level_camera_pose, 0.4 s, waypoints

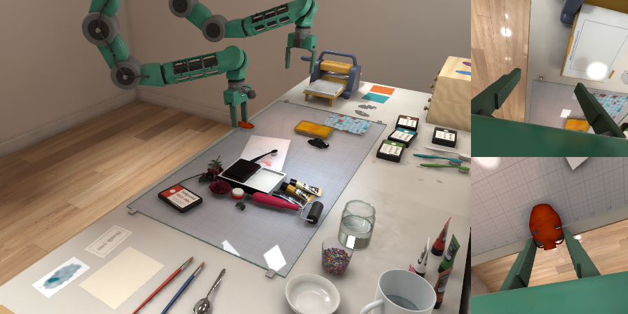R 28 624 1361, 10 99 -7, -59 0 -81, 52. L 282 491 1650, 0 100 -1, 81 -1 -59, 104. Base. Camera 624, 1 49 87, 100 -2 0
R507656590510599493441500419052 L570623663500600499581499441104 B500500500

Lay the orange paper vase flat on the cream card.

R509651589510599493441500419052
